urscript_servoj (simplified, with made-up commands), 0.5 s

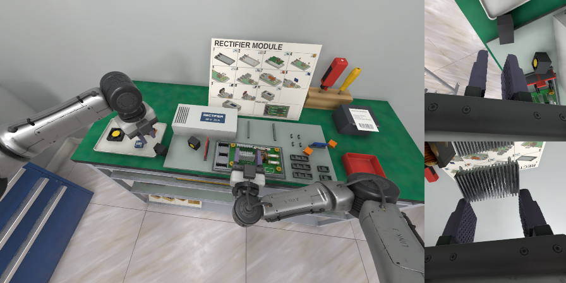R joints 59 36 -95 130 -34 -108 -88, 476 -142 111, 98 -22 0, 22 98 1, 57. L joints 89 38 -86 95 90 -94 -82, 555 179 151, 0 0 -100, 64 -76 0, 21. Torso joints 278. Camera 230 -6 584, 55 -5 -84, -9 -100 0
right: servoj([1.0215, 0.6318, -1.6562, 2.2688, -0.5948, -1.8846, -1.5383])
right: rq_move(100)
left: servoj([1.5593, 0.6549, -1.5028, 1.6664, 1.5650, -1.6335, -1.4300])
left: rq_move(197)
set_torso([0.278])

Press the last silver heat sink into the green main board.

right: servoj([0.8982, 0.7669, -1.3296, 2.3808, -0.3562, -1.7591, -1.0914])
right: rq_move(138)
